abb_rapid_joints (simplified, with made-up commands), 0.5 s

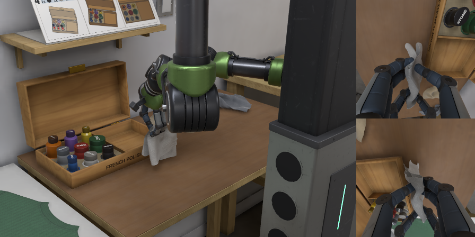R joints -31 -12 103 -21 -48 -143, 437 -35 953, 11 11 -99, -99 -6 -12, 0, tips 0 -6 142, 12 6 145, -12 6 145. L joints -31 -13 105 -26 -51 -135, 431 52 952, 12 -10 -99, 99 6 11, 0, tips 0 6 140, 12 -11 145, -12 -9 144. Torso joints 826. Base. Camera -597 809 1527, 71 -59 -39, -64 -77 1
T_ROB_R: MoveAbsJ [-31.1,-11.7,103.3,-21.0,-48.3,-142.9], v10, fine, tool0;
T_ROB_R: g_MoveTo 0.0;
T_ROB_R: Set_thumb [0.0,-6.0,142.2];
T_ROB_R: Set_index [11.5,6.5,144.9];
T_ROB_R: Set_middle [-11.5,6.4,145.2];
T_ROB_L: MoveAbsJ [-30.8,-13.1,104.5,-26.2,-51.2,-134.6], v10, fine, tool0;
T_ROB_L: g_MoveTo 0.0;
T_ROB_L: Set_thumb [0.0,5.7,140.2];
T_ROB_L: Set_index [11.5,-10.7,145.0];
T_ROB_L: Set_middle [-11.5,-8.9,144.4];
Set_torso [826.2];
Set_base [0.0,0.0,0.0];

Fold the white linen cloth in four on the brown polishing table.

T_ROB_R: MoveAbsJ [-29.0,-2.4,90.6,-20.5,-43.5,-144.3], v150, fine, tool0;
T_ROB_R: Set_thumb [0.0,15.6,129.3];
T_ROB_R: Set_index [11.5,-11.8,135.4];
T_ROB_R: Set_middle [-11.5,-13.5,134.7];
T_ROB_L: MoveAbsJ [-23.1,-6.8,94.9,-23.0,-44.0,-140.6], v150, fine, tool0;
T_ROB_L: Set_thumb [0.0,-11.5,130.8];
T_ROB_L: Set_index [11.5,8.1,135.7];
T_ROB_L: Set_middle [-11.5,8.0,135.5];
Set_base [0.0,0.1,0.0];
